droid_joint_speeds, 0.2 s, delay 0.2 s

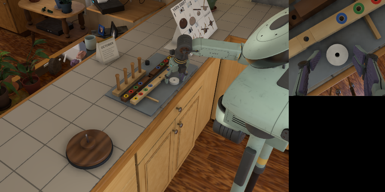R joints 89 103 -72 122 -85 89 61, 636 -195 34, 27 -13 -95, -43 -90 0, 76. Torso joints 618. Base. Camera -13 738 869, 52 -56 -64, -75 -66 -3

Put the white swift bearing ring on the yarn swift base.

[0.00, -0.01, 0.00, 0.00, 0.00, 0.00, -0.02, 0.70, 0.000, 0.000, 0.000, 0.00]
